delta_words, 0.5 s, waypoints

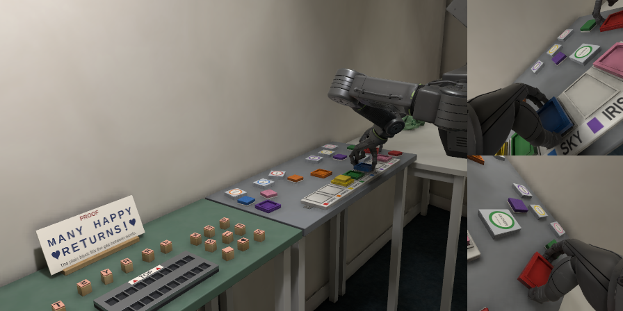R 566 541 1802, 0 100 0, -92 0 39, 53, tips 13 6 105, 19 71 105, 6 71 105, -9 36 47, -18 35 43. L 457 521 1530, 0 100 0, 75 0 -67, 53, tips 12 -6 104, 21 -71 105, 5 -71 105, -9 -36 47, -18 -35 43. Base. Camera 555, -1 29 96, 100 5 0

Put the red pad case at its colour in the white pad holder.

R right 0 close 15t501520498i499490500m500490498r500500500l500500500 L left 4 down 6 near 1 close 15t501481499i498510500m500510499r500500500l500500500 B500500500
